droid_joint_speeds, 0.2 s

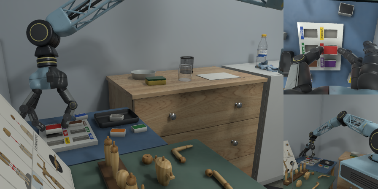R joints 22 69 36 64 -22 62 -19, 884 0 55, -11 26 -96, 90 44 2, 44, tips 0 -35 176, 30 105 171, 0 32 178, -30 106 170. Torso joints 481. Base. Camera 540 679 349, 9 -96 -28, -100 -9 -1

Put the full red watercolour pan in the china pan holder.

[0.04, 0.02, 0.04, 0.00, 0.00, 0.00, -0.13, 0.81, 0.000, 0.000, 0.000, 0.000, 0.000, 0.000, 0.000, 0.000, 0.000, 0.000, 0.000, 0.000, 0.000, 0.000, 0.000, 0.00]
